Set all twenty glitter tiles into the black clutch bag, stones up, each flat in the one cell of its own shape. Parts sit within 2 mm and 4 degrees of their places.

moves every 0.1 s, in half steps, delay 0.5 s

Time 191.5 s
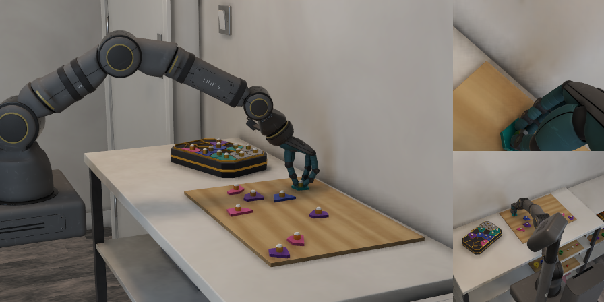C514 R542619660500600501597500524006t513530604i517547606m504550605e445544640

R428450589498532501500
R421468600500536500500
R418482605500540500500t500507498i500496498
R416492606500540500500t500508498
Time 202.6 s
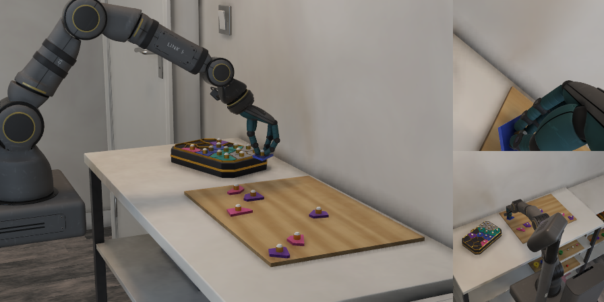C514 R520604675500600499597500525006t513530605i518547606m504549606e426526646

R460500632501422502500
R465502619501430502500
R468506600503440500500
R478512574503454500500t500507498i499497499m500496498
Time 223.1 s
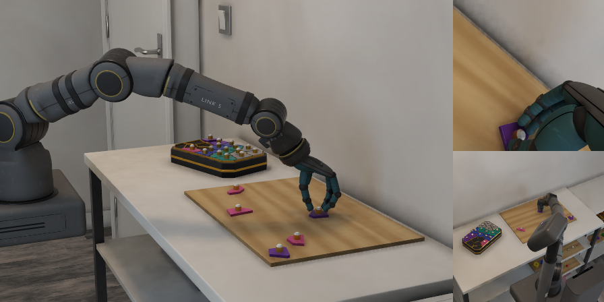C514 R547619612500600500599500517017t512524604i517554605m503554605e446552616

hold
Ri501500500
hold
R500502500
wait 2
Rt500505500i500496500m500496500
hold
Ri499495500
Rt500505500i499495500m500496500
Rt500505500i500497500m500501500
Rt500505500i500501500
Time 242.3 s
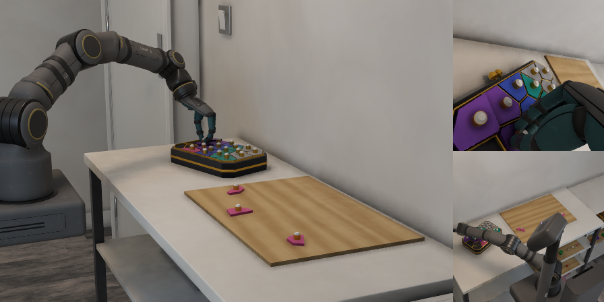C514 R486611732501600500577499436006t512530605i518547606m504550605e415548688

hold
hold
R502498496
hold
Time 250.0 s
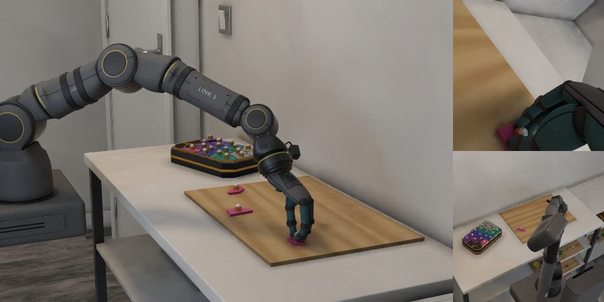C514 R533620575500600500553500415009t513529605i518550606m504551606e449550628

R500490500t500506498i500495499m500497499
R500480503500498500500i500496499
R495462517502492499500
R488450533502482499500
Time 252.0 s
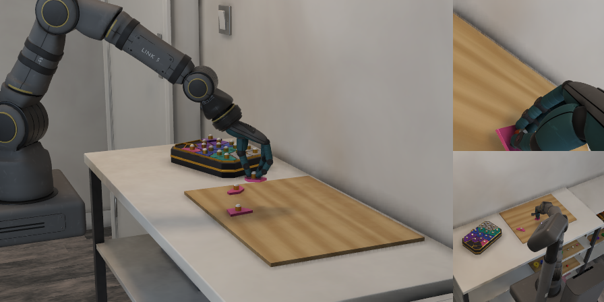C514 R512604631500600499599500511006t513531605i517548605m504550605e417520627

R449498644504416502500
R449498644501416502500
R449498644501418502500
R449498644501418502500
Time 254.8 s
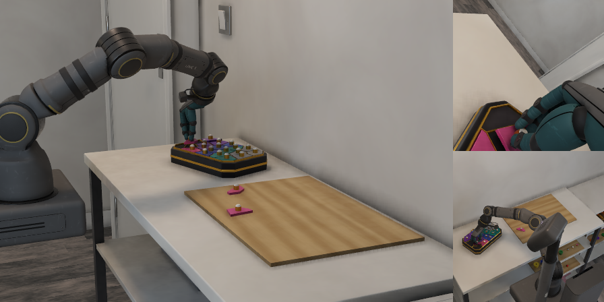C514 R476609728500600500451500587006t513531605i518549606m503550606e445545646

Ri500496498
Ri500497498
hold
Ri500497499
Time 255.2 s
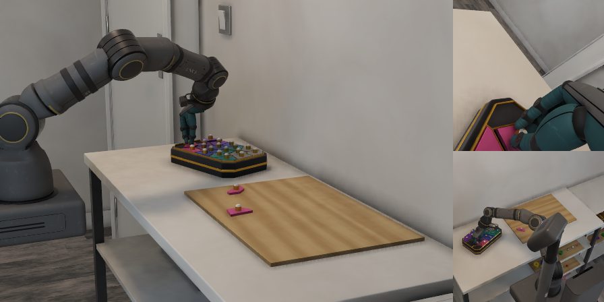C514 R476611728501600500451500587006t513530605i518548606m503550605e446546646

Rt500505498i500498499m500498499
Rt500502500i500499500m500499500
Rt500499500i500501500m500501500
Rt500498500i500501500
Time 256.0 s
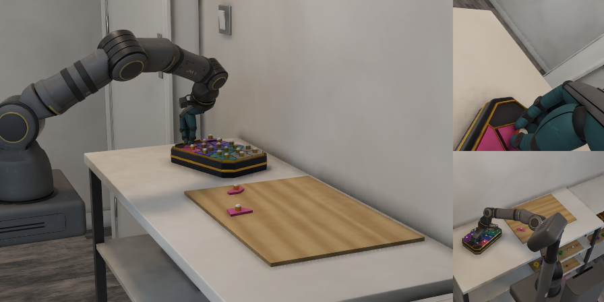C514 R476612728501600500451500587007t513530605i518549605m503550606e446546646

R502468496
R506458482501502502500t500499500
R512458464501504502500
R525470436501508502500
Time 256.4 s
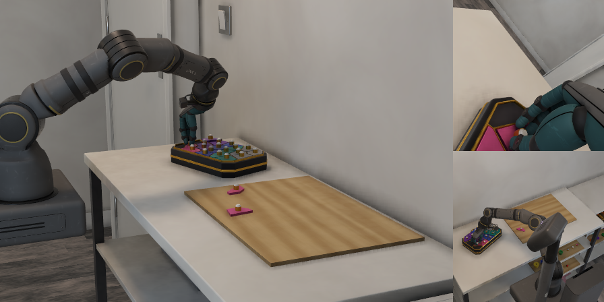C514 R476612728501600500451500587011t513528605i518551605m503552606e446546646

R535482410500512500500
R547494383500518500500
R553498365500520500500
R557500354498522501500
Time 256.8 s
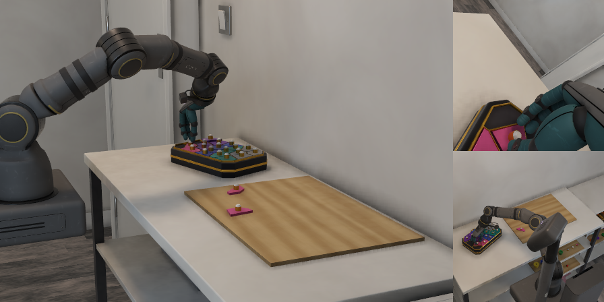C514 R477607726500600500451500587018t513524605i518554605m503555606e444543644

R557500351498522501500
R559500350498522501500
R559502350500522500500
R559516350500522500500
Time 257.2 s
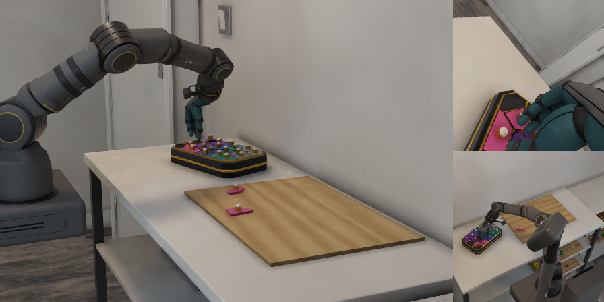C514 R483604712500600501458499591018t513524605i518554605m503555606e442539633

R557530351498520501500
R551540366498518501500e504532448
R545540384498516501500
R533534414500512500500m500499500
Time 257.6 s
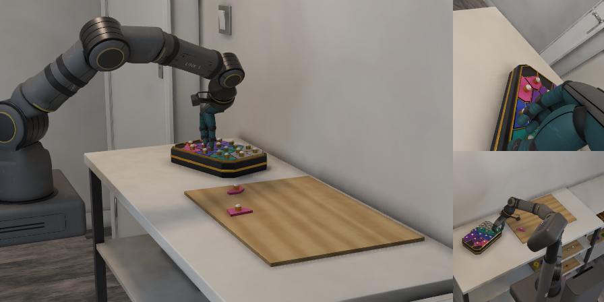C514 R491604690500600501468500595018t513524605i518554605m503555606e440537624

R523528440499510498500
R514518466
hold
hold
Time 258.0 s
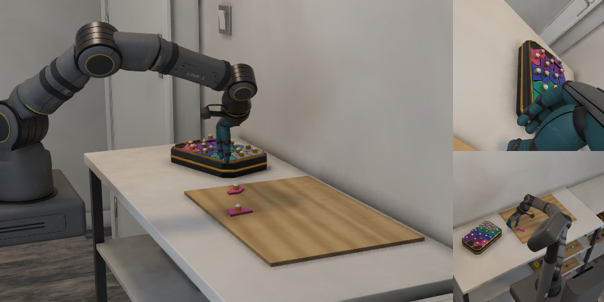C514 R501609664500600501481499598018t513524605i518554605m503555606e439542613

hold
hold
R500512500
R499524498
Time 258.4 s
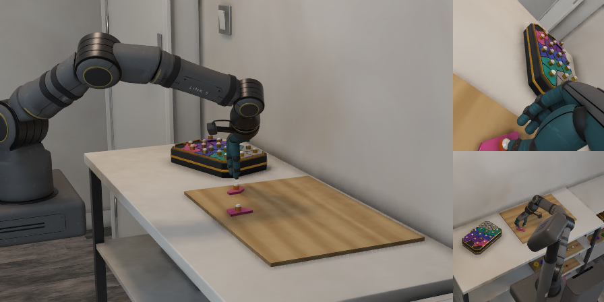C514 R505613654500600500486500599018t513524605i518554605m503554606e439544610

R499530498
R498530501
R500524500
R500516500
R500510500
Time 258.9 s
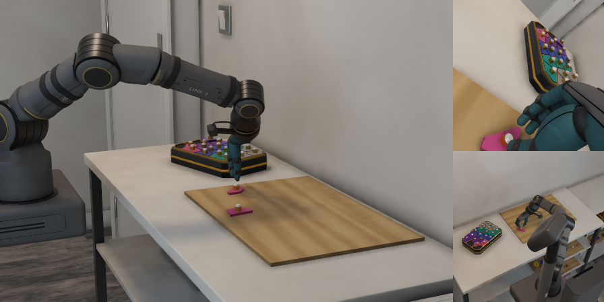C514 R505614654500600500486500599018t513524605i518554605m503554606e440545610

hold
hold
Rt500505500i500497500m500496500
R500500500t500507500i500495500m500494500
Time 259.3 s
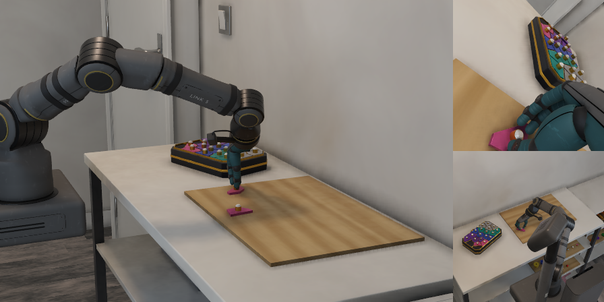C514 R505619653500600500487500599018t513524605i518554605m503554606e441546609

Ri500495500m500494499
Rt500507499i500494500m500494499
Rt500507499i500494499m500499499
Rt501505498i499497499m500498499
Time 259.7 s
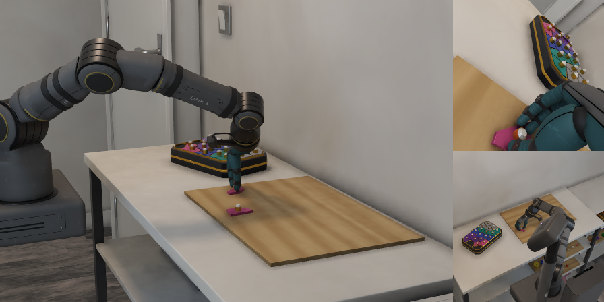C514 R505620653501600500486500599017t512524605i518553605m503553606e441546609

Rt501509497i499496498m501497498
Rt501507497i499497498
R500498500t500506498m500497499
R500490500
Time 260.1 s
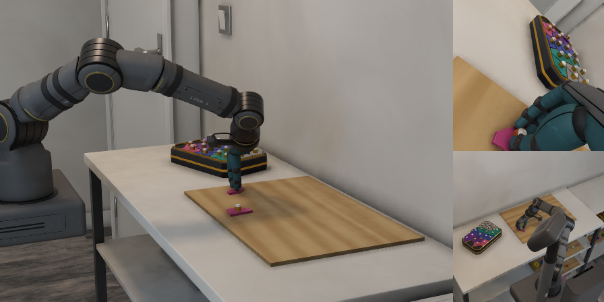C514 R505620654500600500486500599007t512529605i519548606m503549606e441546609

R498478501
R496462508501508502500i500497499
R492450519501520502500
R486438537500538500500
R480434552500554500500
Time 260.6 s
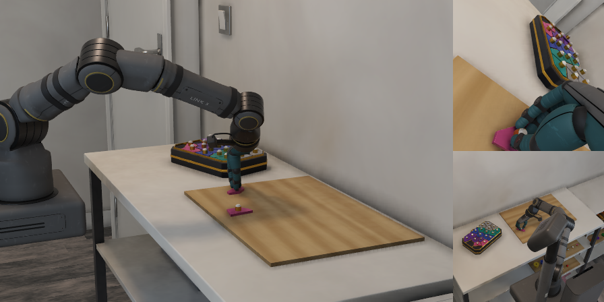C514 R505619653500600500486500599006t513530604i518549605m503549605e440546609

R476444566500568500500
R474460575501578502500i499496499
R474478583501584502500t501507498m501497499
R472490587500588500500
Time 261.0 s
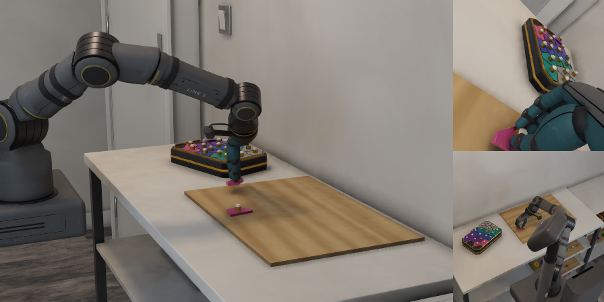C514 R504612656500600500496500600006t512530604i518549605m503549605e437541610

R474498588500588500500
R471500588500588500500t500507498
R473498584500580500500
R474496575502572499500
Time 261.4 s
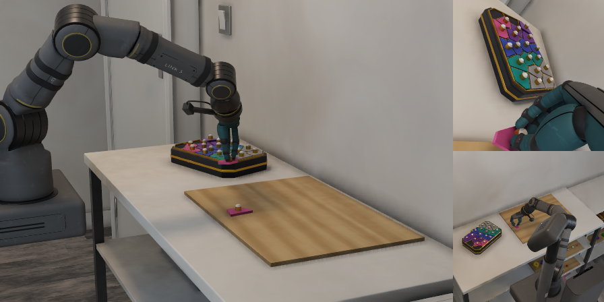C514 R500605668500600500536500593006t512530604i518549605m503549605e426528617

R474494573502568499500
R471494569502568499500
R467494570500570497500
R464496573499574498500
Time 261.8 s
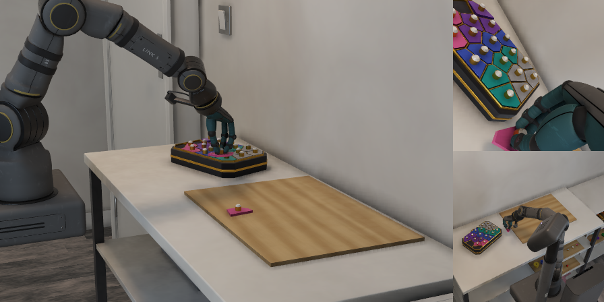C514 R496605680499600499573501569006t513530605i517549605m504549606e419521629

R461496575499582496500
R458498578497588497500
R455498578499590496500
R452498577499590498500
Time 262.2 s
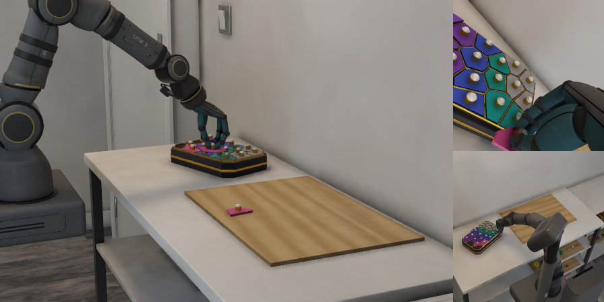C514 R490605694498600500595502531006t513530605i517549605m504549606e410518646

R452498577500590500500e521548583
R454500576500588500500
R456500576500588500500
R461502573500582500500
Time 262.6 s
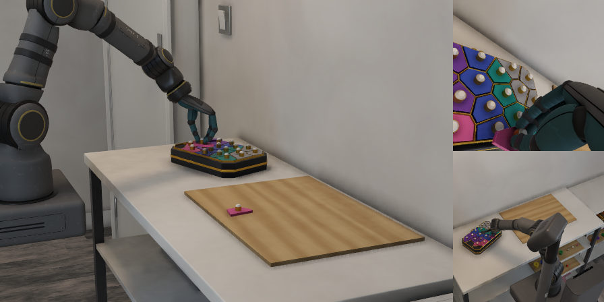C514 R483604706499600500599501485006t512530605i517549605m504549606e409520658

R466504566500572500500
R475510551500556500500
R482514535500540500500
R491514520501524502500
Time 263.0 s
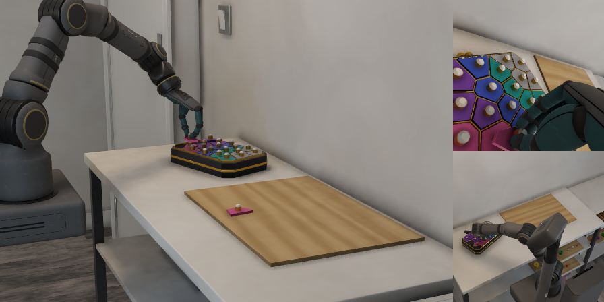C514 R476604719500600500579500438006t512530605i517549605m504549606e412529672

R495508509
hold
hold
hold
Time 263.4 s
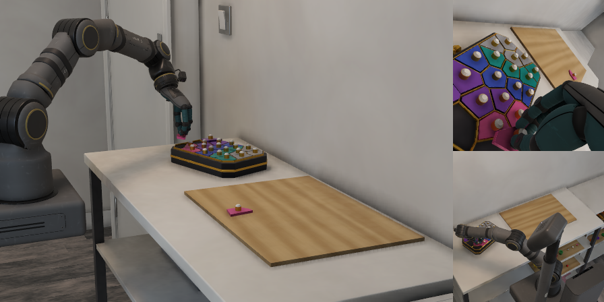C514 R471605729501600500552500415006t512530605i517549605m504549606e415542684

hold
hold
hold
R502498496
hold
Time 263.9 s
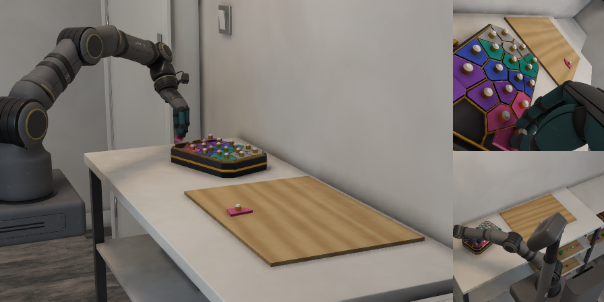C514 R470606730500600501548501412006t512530605i517549605m504549606e416545685

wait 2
R502508496500502500500
R502516496
R502522496
R502522496500502500500
R500518497
R502514499
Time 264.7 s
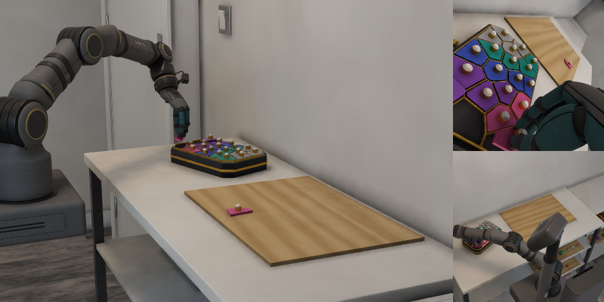C514 R470606730500600501548501412006t512530605i517549605m504549606e416545685

R502510499
R502508499
hold
hold
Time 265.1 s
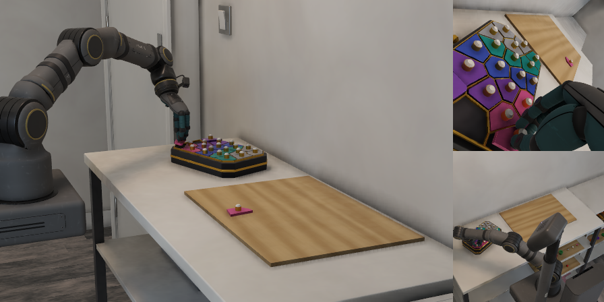C514 R470610730500600500547500412006t512530605i517549605m504549606e416546686

hold
hold
Rt500503499i500498499m500498499
R500496497t500501500i500499500m500499500
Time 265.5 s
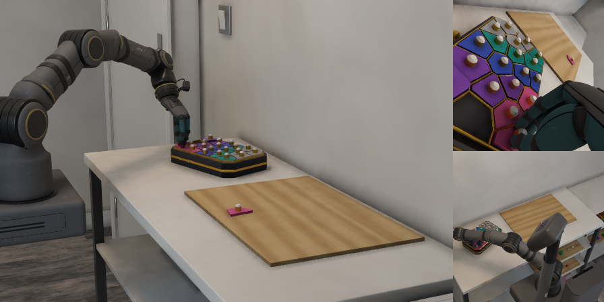C514 R470612730500600500546500411006t512530605i517549605m504549606e417546686

Rt500499500i500501500m500501500
Rt500498500i500502500m500502500
R502498499t500498500i500503500m500503500
R502496499t500497500i500503500m500503500
R502484499t500496500i500504500m500504500
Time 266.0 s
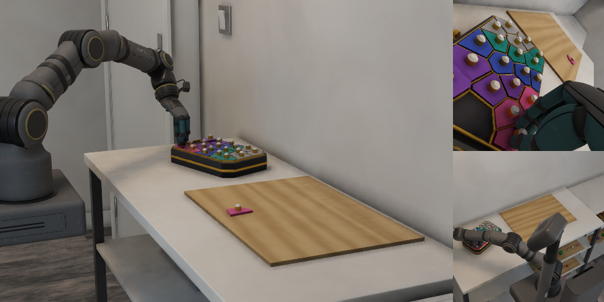C514 R470612730500600500546500411007t512529605i518549605m503549606e417546686

R502468496t500497500
R506458482500504500500
R511458463500508500500
R521470434500514500500
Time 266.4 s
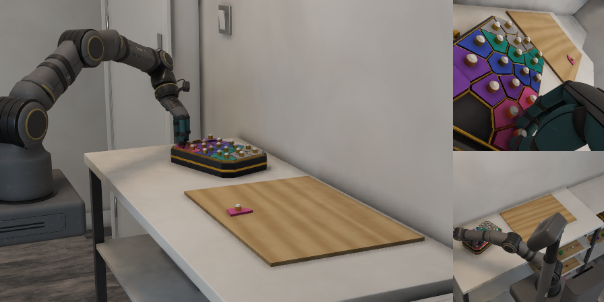C514 R470612730500600500546500411012t512527605i518552605m503552606e417546686

R530484406500520500500
R540494380498524501500
R545498361498528501500
R549498350498532501500
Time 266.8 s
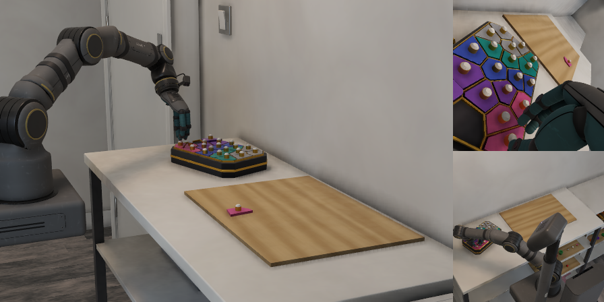C514 R471606727500600500545500411018t512524605i518554605m503555606e416544684

R549498345500532500500
R549498345500534500500
R548498346500532500500
R548498346498532501500
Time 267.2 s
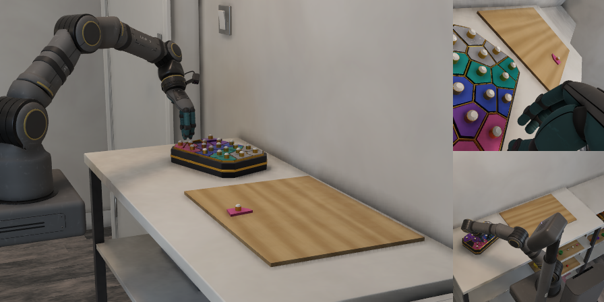C514 R477604710500600500534500406018t512524605i518555605m503555606e417535676

R548500346497532500500
R549500347499532498500
R549500347500532500500
R548498346500532500500
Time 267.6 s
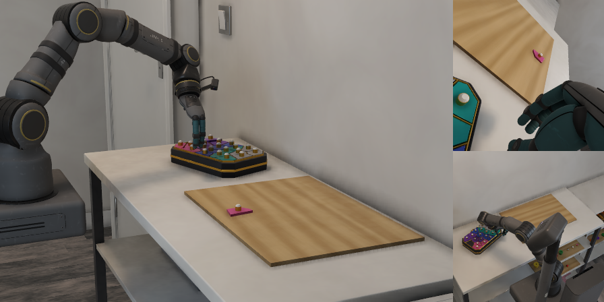C514 R485604685500600501515501401018t512524605i518555605m503555606e419529667

R549502345500534500500
R549514345499534498500e553524460
R547530349499532498500e561534458
R543540362500528500500
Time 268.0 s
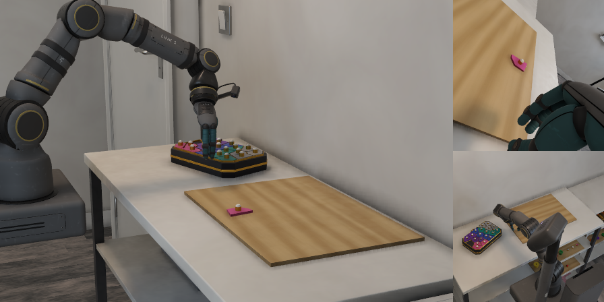C514 R493604660500600500497500400018t512524605i518555605m503555606e423528660

R537540383500524500500
R528534411500518500500
R519526438499512498500
R511516466
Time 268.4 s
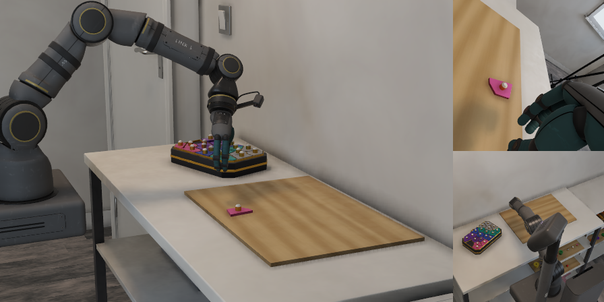C514 R501606635500600500478500402018t512524605i518555605m503555606e431531654

hold
hold
hold
hold
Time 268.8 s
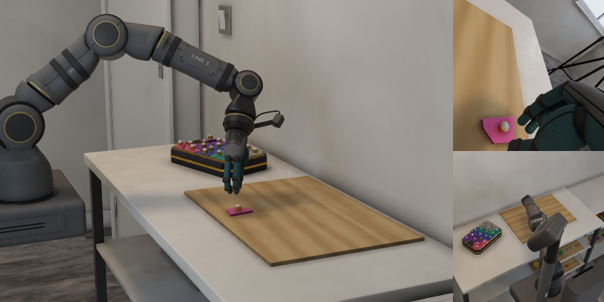C514 R506612618499600500467500406018t512524605i518555605m503555606e439538649

hold
hold
hold
R498500501
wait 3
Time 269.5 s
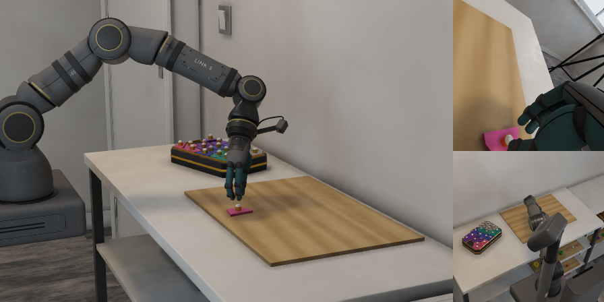C514 R507613616500600500466500406018t512524605i518555605m503555606e440539649

R502512499
R502524499
R502532499
R500532500
R500524500
R500518500
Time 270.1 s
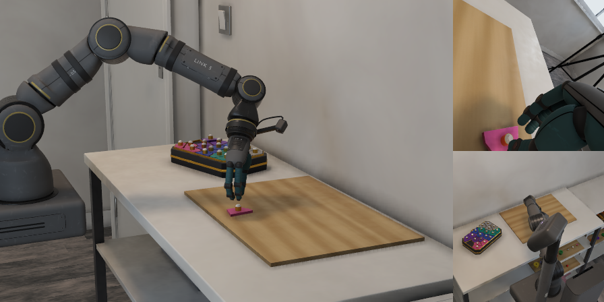C514 R507614617500600500466500406018t512524605i518555605m503555606e440539649

hold
hold
hold
Rt501505500i500497500m500496500
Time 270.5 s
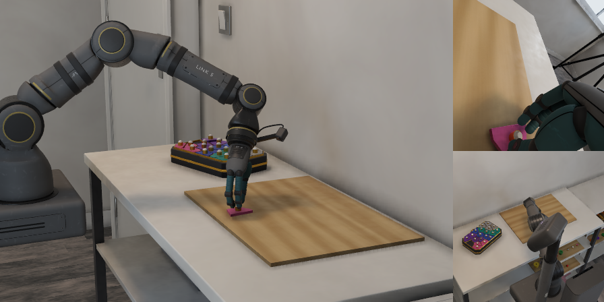C514 R507619617500600500466500406018t512524605i518555605m503555606e441541649

Rt501507500i500495500m500494500
Ri500495500
R502500499t500506500i500495500m500494500
Ri500494500m500498500
Rt500503499i500498499m500498499
Rt501508497i500497498m500498498
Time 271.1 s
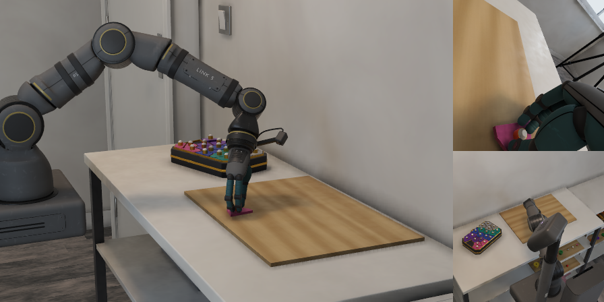C514 R507620617500600500466500406015t512525605i518553605m503553606e442541649

Rt501509497i500497498m500497498
R500498500t501510497i500495498m500496498
R500490500t500508498
R498478501i499495499
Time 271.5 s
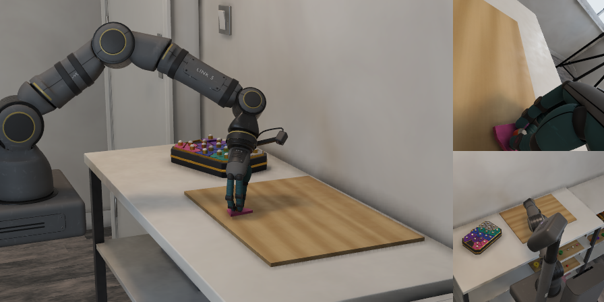C514 R507619617500600500466500406007t513529606i518549606m503549606e442541649

R497464513500492500500t500507498i499496499
R495450525500480500500t500506498
R489438547500462500500
R486434568500446500500m501497499
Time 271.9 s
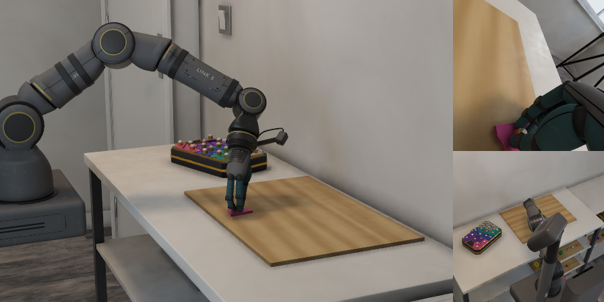C514 R507620617500600500466500406006t513531605i518549605m503549605e442541649

R479444589500430503500t501507498
R478460603500420503500t501508498m501496499
R475478613500412503500i500495499
R475490615500410500500t500509497
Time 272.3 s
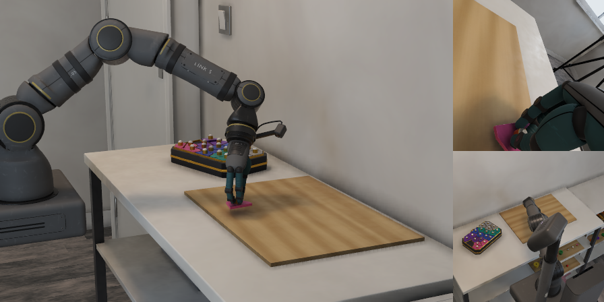C514 R506614619500600500472500404006t513530605i518549605m503549605e437536650

R474496614500410500500
R474498614502410499500m500496498
R474498614501410502500
R475500615501410502500
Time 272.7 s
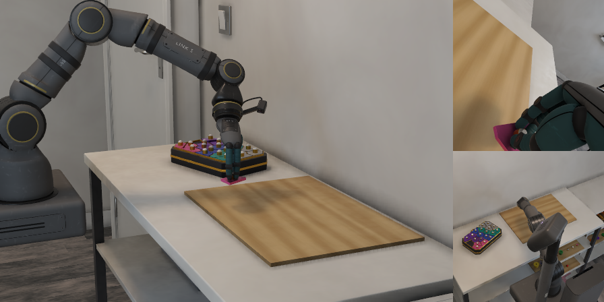C514 R503605633500600500511500401006t513530605i518549605m504549606e424526652

R477500614501410502500
R477500614503410500500
R475498613503410500500
R474498614502410499500
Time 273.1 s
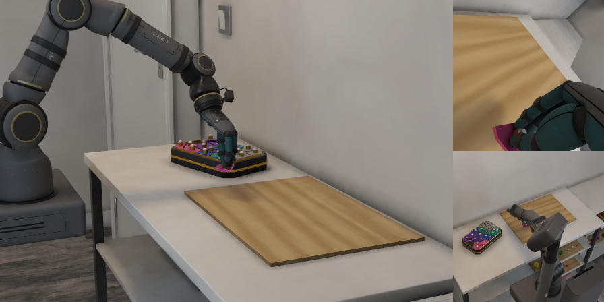C514 R499604652500600500559500419006t513530605i518548606m504549606e414520651

R475500613500410500500
R477500614500410500500
R475500613501410502500
R477498614503410500500
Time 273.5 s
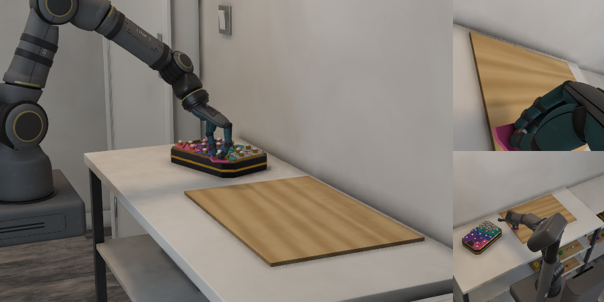C514 R495604671499600500591500459005t513531605i518548606m504549606e409518649

R478498613503410500500
R478500613503410500500
R478500613503410500500
R478498613503410500500
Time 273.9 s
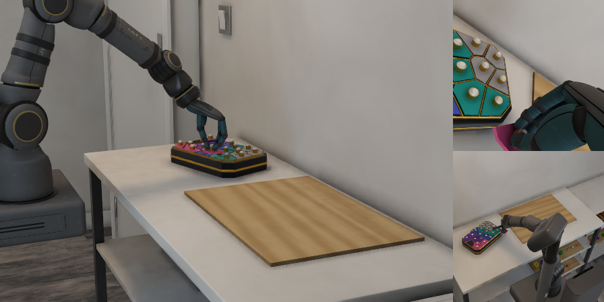C514 R490604690500600499600501509005t513531605i518548606m504549606e408518649

R478498613504410502500t501507498i499495498
R478496613504410502500e602562489
R481498600504418502500e597570499
R485500587504430502500
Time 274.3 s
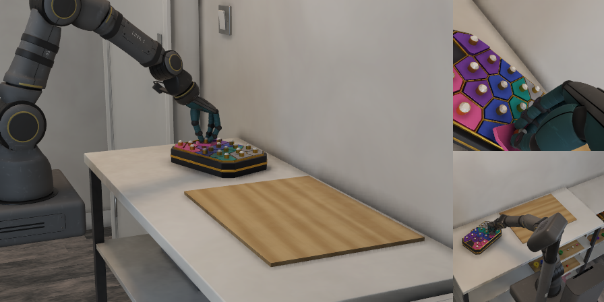C514 R486605709500600498582501557005t513531605i518548606m504549606e415520648

R489508563504448502500
R492514545501464502500
R496512524501480502500
R498508510
